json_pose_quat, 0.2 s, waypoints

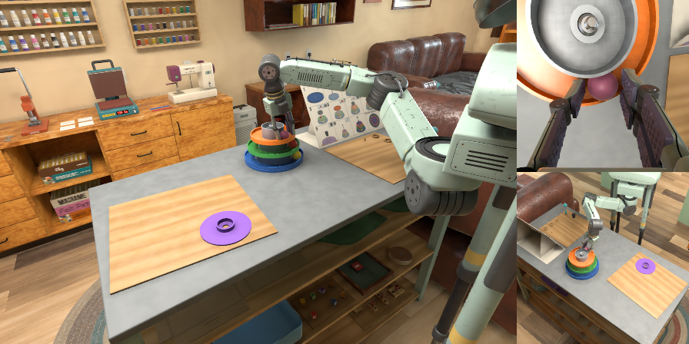R 749 -170 137, -2 -28 -96, -45 -86 26, 42. Base. Camera 203 660 521, 56 -68 -48, -79 -61 -6
{"arm": {"position": [0.749, -0.170, 0.137], "rotation": [0.138, 0.963, -0.229, 0.022], "gripper": 0.042}, "base": [0.000, 0.000, 0.000]}

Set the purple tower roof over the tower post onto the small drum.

{"arm": {"position": [0.750, -0.165, 0.154]}}
